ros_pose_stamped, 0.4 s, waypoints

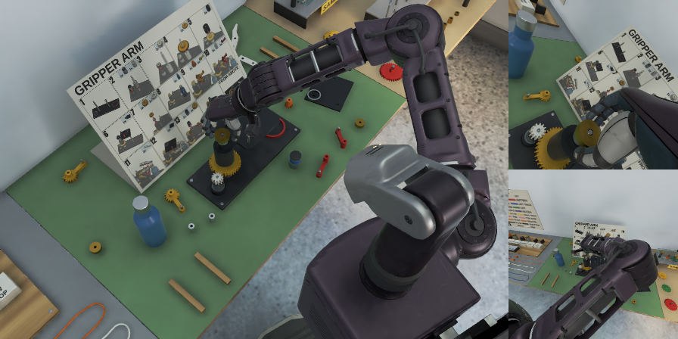R 520 3 172, -1 -1 -100, 73 68 -1, 37, tips 13 15 104, 20 64 106, 5 64 106, -8 33 53, -18 34 47. Base. Camera -52 250 1022, 46 -26 -85, -50 -87 0
pose: {position: {x: 0.5199, y: 0.0025, z: 0.1724}, orientation: {x: -0.397, y: -0.918, z: 0.004, w: 0.001}}
gripper: {position: 0.0371}
thumb: {thumb_x: 0.0127, thumb_y: 0.0145, thumb_z: 0.1044}
index: {index_x: 0.0203, index_y: 0.0643, index_z: 0.1057}
middle: {middle_x: 0.0049, middle_y: 0.0642, middle_z: 0.1056}
ring: {ring_x: -0.0079, ring_y: 0.0334, ring_z: 0.0533}
little: {little_x: -0.0184, little_y: 0.0335, little_z: 0.0469}
base: {forward: 0.0000, left: 0.0000, turn_left: 0.000}

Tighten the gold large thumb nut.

pose: {position: {x: 0.5220, y: 0.0021, z: 0.1731}, orientation: {x: -0.116, y: -0.993, z: 0.001, w: 0.001}}
gripper: {position: 0.0366}
thumb: {thumb_x: 0.0127, thumb_y: 0.0148, thumb_z: 0.1044}
index: {index_x: 0.0203, index_y: 0.0639, index_z: 0.1057}
middle: {middle_x: 0.0049, middle_y: 0.0639, middle_z: 0.1056}
ring: {ring_x: -0.0079, ring_y: 0.0334, ring_z: 0.0553}
little: {little_x: -0.0174, little_y: 0.0325, little_z: 0.0499}
base: {forward: -0.0001, left: -0.0001, turn_left: 0.000}
